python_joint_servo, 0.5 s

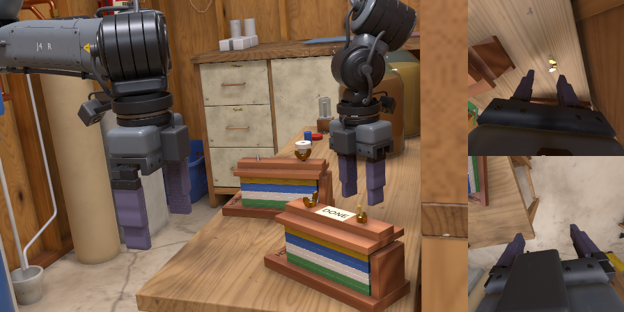R joints -39 -1 6 131 57 -94 -63, 170 -340 872, 0 0 -100, 0 -100 0, 94. L joints 53 7 -96 75 -68 -33 30, 359 -12 793, 0 0 -100, 83 -56 0, 46. Torso joints 619. Base. Camera 495 -854 1111, -38 89 -27, 93 36 -10
right.servo_j([-0.676, -0.020, 0.107, 2.279, 0.998, -1.633, -1.093])
right.gripper.move(0.094)
left.servo_j([0.919, 0.121, -1.684, 1.310, -1.187, -0.570, 0.516])
left.gripper.move(0.046)
torso.move(0.619)
base.move(0.000, 0.000, 0.000)

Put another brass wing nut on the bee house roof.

right.servo_j([-0.671, -0.016, 0.106, 2.277, 0.997, -1.635, -1.089])
left.servo_j([0.902, 0.108, -1.627, 1.249, -1.200, -0.582, 0.661])
left.gripper.move(0.030)
